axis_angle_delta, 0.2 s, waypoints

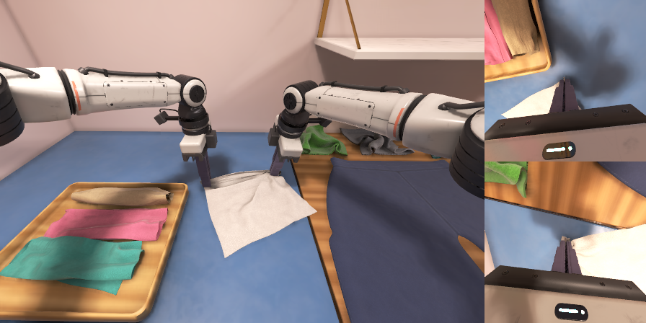R 655 -20 18, 23 13 -96, -96 -15 -25, 3. L 575 174 19, 1 -5 -100, 100 8 0, 2. Base. Head 8 36. Camera 156 12 407, 80 11 -59, 14 -99 0

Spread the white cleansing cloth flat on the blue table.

right position: 0.4 0.1 -0.2; rotation: -0.26 -0.96 -0.12 0.1; gripper: 0.3
left position: 0.0 0.0 0.0; rotation: -0.19 0.97 -0.14 0.1; gripper: 0.3
base: 0.0 0.0 0.0
head: -0.1 0.0
